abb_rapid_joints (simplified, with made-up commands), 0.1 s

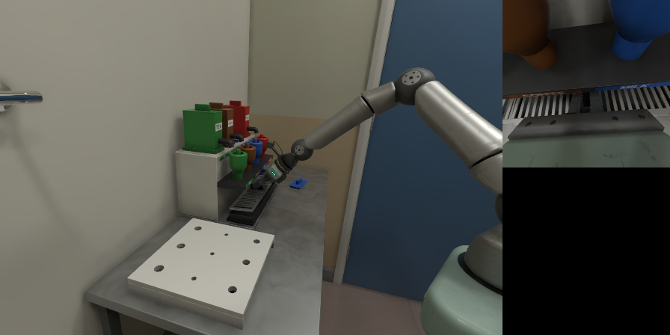R joints 24 50 39 96 -26 4 -14, 722 114 80, 59 39 -71, 53 -85 -2, 12. Torso joints 443. Base. Camera 80 697 437, 72 -62 -31, -64 -77 3
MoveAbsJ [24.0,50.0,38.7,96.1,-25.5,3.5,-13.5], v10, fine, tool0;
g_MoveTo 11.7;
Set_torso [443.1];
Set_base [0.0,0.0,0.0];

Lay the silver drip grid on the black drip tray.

MoveAbsJ [23.8,50.6,38.2,96.2,-25.7,2.7,-13.6], v40, fine, tool0;
g_MoveTo 0.4;
